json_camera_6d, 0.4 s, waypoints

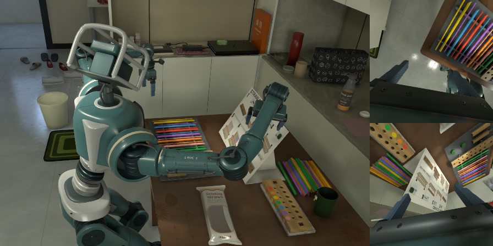R 303 4 1337, -4 51 86, -98 -19 7, 110. L -190 -177 1801, -4 85 52, 45 48 -75, 110. Base. Camera 1766, 4 -85 -52
{"right": {"position": [0.303, 0.004, 1.337], "rotation": [-0.202, 0.841, -0.501, -0.979, -0.192, 0.072], "gripper": 0.110}, "left": {"position": [-0.190, -0.177, 1.801], "rotation": [0.891, -0.202, 0.406, 0.452, 0.481, -0.752], "gripper": 0.110}, "base": [0.000, 0.000, 0.000]}

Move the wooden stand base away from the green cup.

{"right": {"position": [0.360, 0.045, 1.279], "rotation": [-0.651, 0.698, -0.298, -0.756, -0.563, 0.333], "gripper": 0.110}, "left": {"position": [-0.191, -0.177, 1.801], "rotation": [0.891, -0.201, 0.407, 0.452, 0.482, -0.751], "gripper": 0.110}, "base": [0.000, 0.000, 0.000]}
